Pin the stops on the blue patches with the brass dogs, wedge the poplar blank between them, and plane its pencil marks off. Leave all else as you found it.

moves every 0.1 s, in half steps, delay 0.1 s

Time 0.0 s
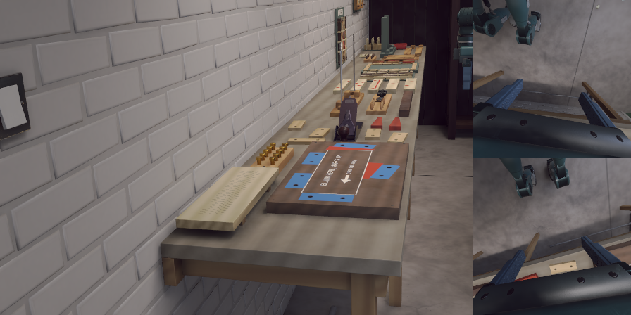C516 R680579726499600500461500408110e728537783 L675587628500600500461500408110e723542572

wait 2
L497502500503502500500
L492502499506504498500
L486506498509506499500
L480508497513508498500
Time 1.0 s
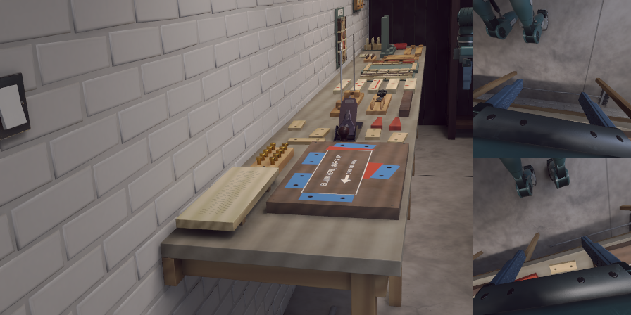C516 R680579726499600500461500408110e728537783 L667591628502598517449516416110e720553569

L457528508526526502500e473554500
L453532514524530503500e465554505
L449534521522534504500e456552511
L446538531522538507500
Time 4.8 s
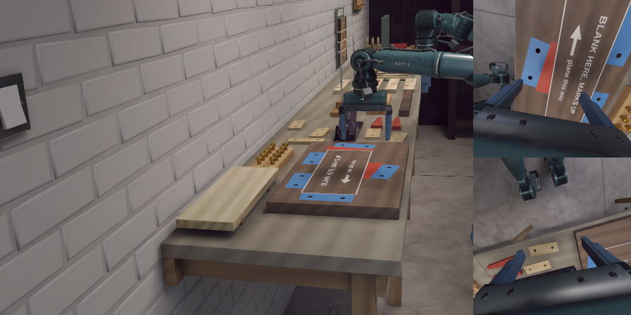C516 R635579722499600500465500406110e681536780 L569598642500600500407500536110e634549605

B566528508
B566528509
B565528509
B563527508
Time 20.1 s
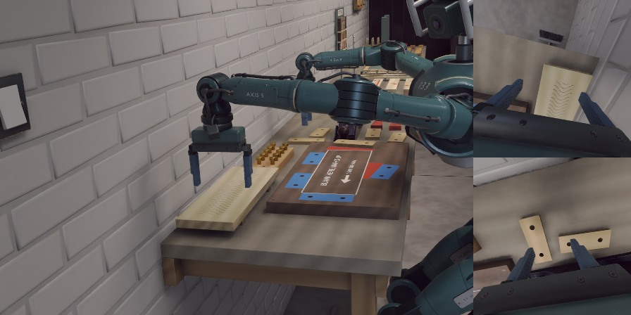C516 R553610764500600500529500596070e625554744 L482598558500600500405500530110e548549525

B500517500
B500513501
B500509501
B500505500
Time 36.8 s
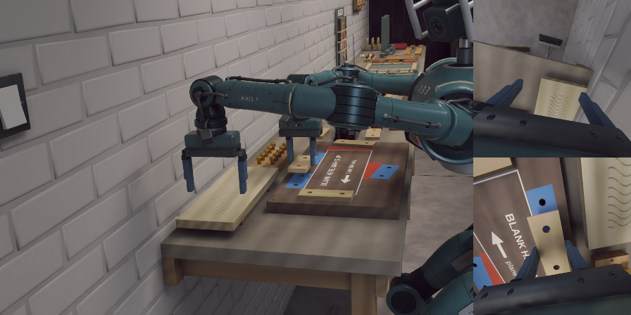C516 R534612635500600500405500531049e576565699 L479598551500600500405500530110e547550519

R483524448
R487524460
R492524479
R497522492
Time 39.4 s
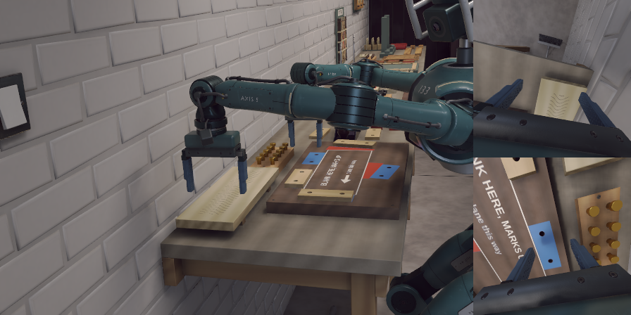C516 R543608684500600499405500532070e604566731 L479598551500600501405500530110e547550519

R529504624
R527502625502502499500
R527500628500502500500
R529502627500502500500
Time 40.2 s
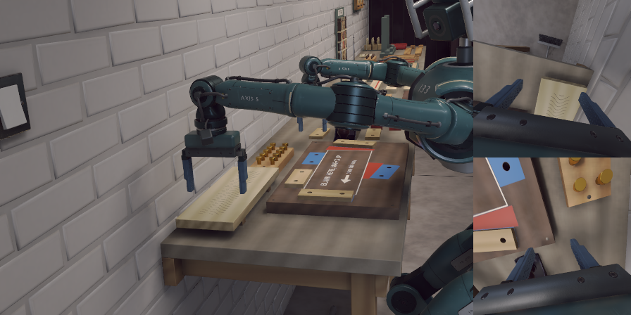C516 R556609740500600499406501535070e630568742 L479598551500600500405500530110e547550519

R529502627501502502500
R527502625502502499500e510494500
R527502625502502499500e494488499
R526502624
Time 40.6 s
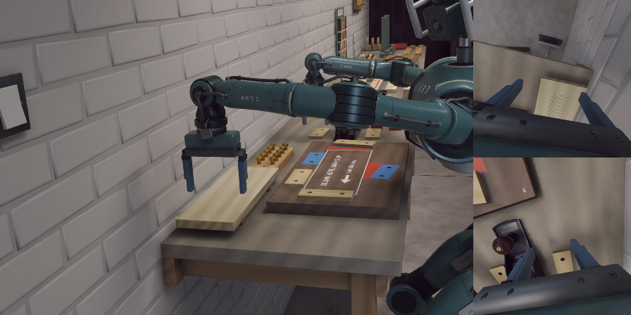C516 R562610766500600499407501536070e632567742 L479598551500600500405500530110e547549519

R525502615
R518502585503502500500
R507500541
hold
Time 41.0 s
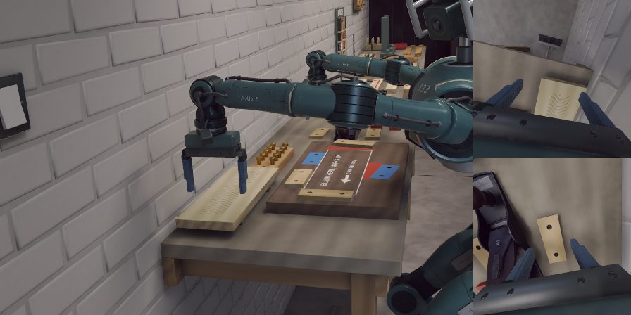C516 R567611783500600499407500537070e627567741 L479598551500600500405500530110e547549519

hold
hold
hold
R500518500
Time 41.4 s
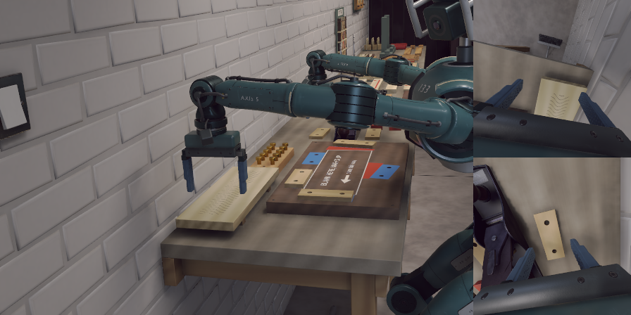C516 R566610784500600500407500537070e627567741 L479598551500600500405500530110e547549519

R502538499499498498500
R503556498
R503562498
R502554499
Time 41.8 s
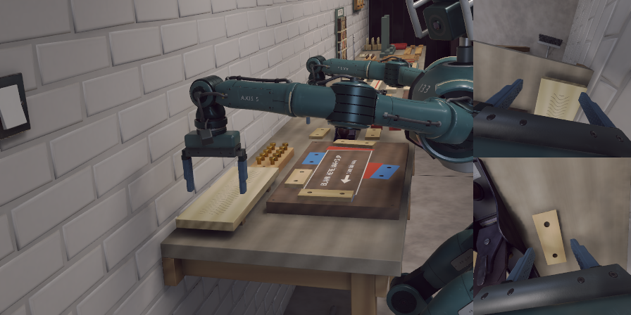C516 R567619783501600500407501536070e628570742 L479598551500600500405500530110e547549519

R500538500
R499518498
hold
R500500500
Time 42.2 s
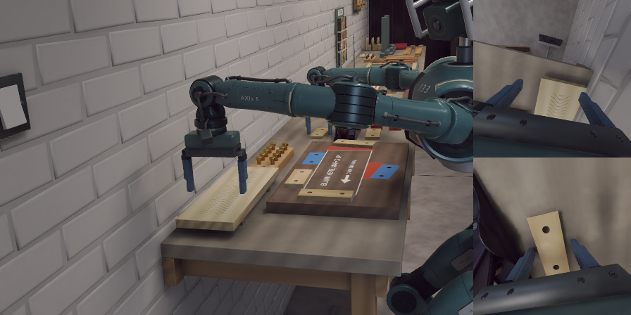C516 R567626783501600500407501536070e629572742 L479598551500600500405500530110e547549519

hold
R500500500500500500468
hold
hold
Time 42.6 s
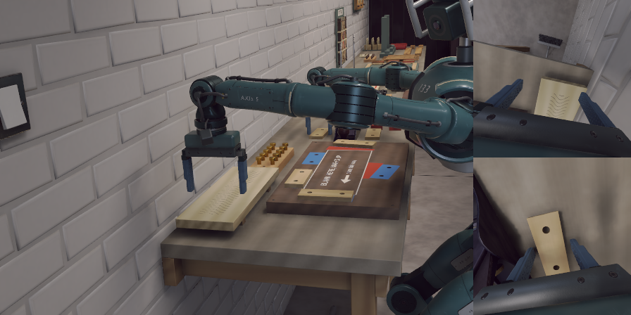C516 R567626783500600500407501536060e629572742 L479598551500600500405500530110e547549519

hold
hold
hold
R500494500
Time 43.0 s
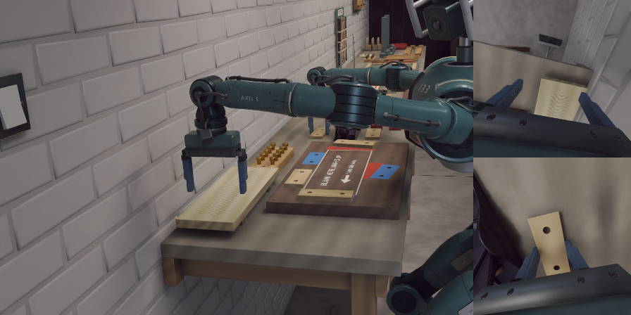C516 R567625783500600500407501536049e629572742 L479598551500600500405500530110e547549519

R500464500
R498430497500498500500
R492408474500486500500
R484406443500470500500
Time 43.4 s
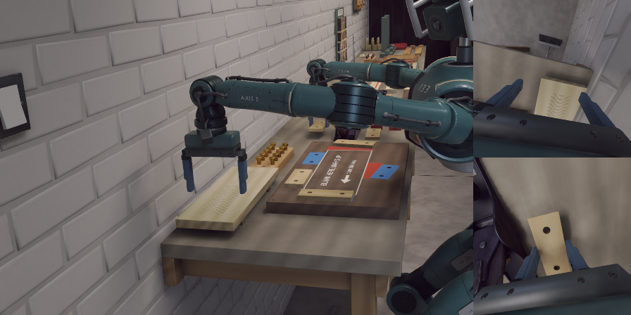C516 R566611780500600500405500530049e629568742 L479598551500600500405500530110e547549519

R483430407500450500500
R486458380500436500500
R493478365497428500500
R502488361497426500500
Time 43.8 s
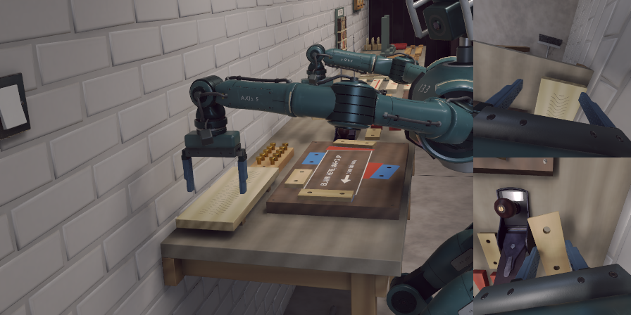C516 R563602759500600501400500491049e634566743 L479598551500600500405500530110e547549519

R508496359497424500500
R516502359496424498500e513494501
R517504361496424498500e503496500
R519506361497424500500e492496499
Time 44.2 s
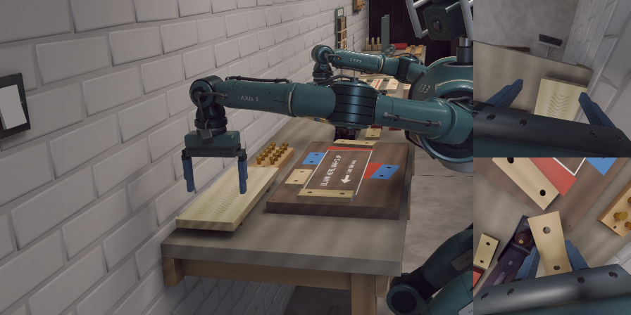C516 R566602730500600501420500440049e637566743 L479598551500600500405500530110e547549519

R521508360497424500500
R523508359497422500500
R523508359497422500500
R524510361497424500500
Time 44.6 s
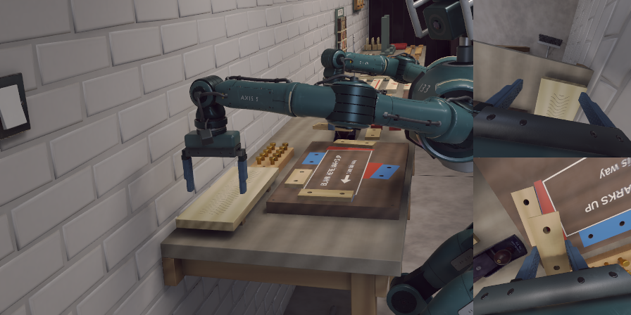C516 R570603701499600501463501407049e631565742 L479598551500600500405500530110e547549519

R525512359498424497500
R525512359498424497500e412490472
R527512361497424500500
R528512363497424500500
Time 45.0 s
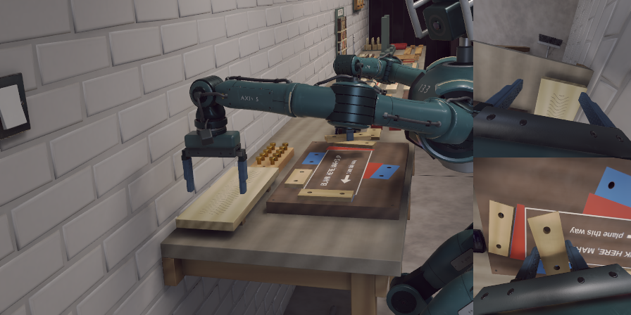C516 R576606669500600501523501403049e613564736 L479598551500600500405500530110e547550519

R528514363497424500500
R528514360497424500500
R529514362497426500500
R530516366499428498500e396498385
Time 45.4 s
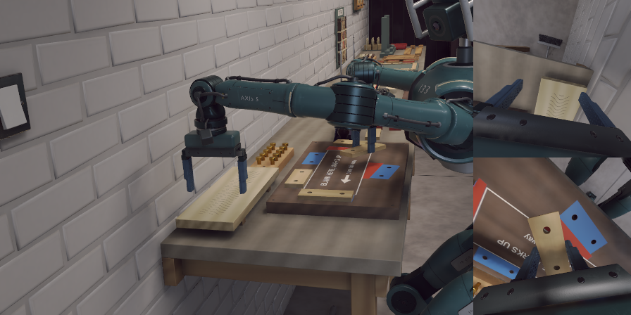C516 R581608644499600501566501425049e588563718 L479598551500600500405500530110e547550519

R528516387499438498500e421498392
R522512411497452500500e446500413
R514508451497472500500
R504502482
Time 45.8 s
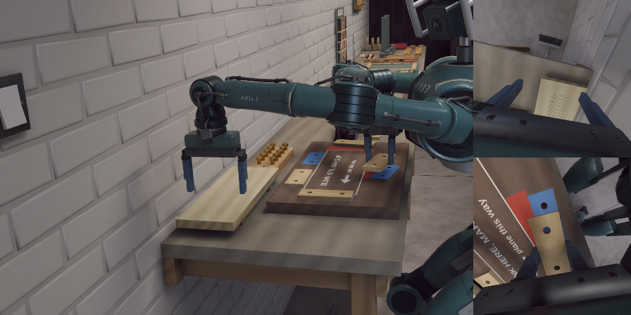C516 R586611626500600500588500453049e576563700 L479598551500600500405500530110e547549519

hold
hold
hold
R512510524
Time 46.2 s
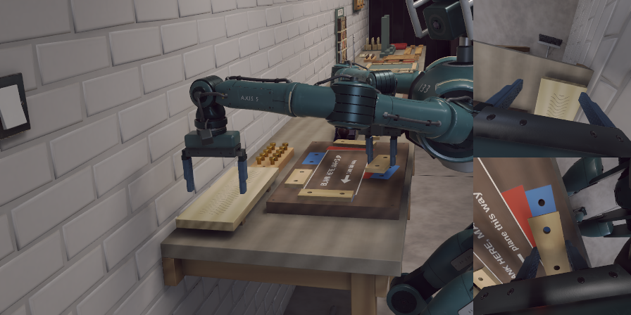C516 R586611626500600500588500452049e576563700 L479598551500600500405500530110e547549519

R522520545500498500500
R525526549
R520526535500498500500
R511524519
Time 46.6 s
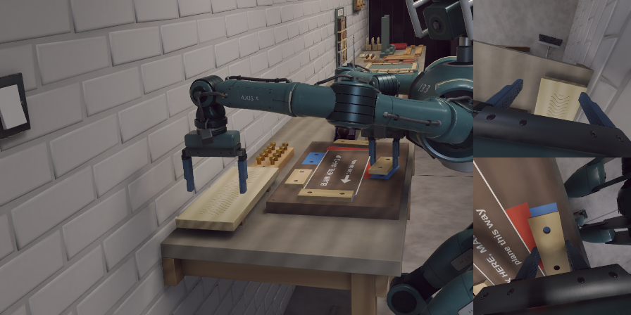C516 R591616635500600500589500454049e581567708 L479598551500600500405500530110e547549519

R506520508
R501512502
hold
hold
